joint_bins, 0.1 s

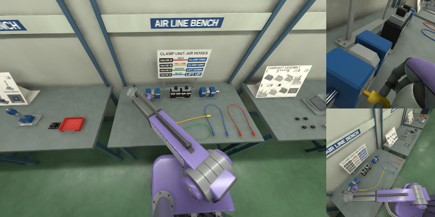R joints -34 77 220 -40 -85 133, 701 280 43, 32 3 -95, 7 -100 0, 0, tips 17 35 106, 19 58 104, 7 32 69, -8 29 64, -17 31 56. Torso joints 707. Base. Camera 28 169 855, 57 -3 -82, -5 -100 0

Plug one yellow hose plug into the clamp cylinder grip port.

128 128 128 128 128 128 1 128 128 128 128 128 127 128 128 128 128 128 128 128 128 128 128 128 128 128
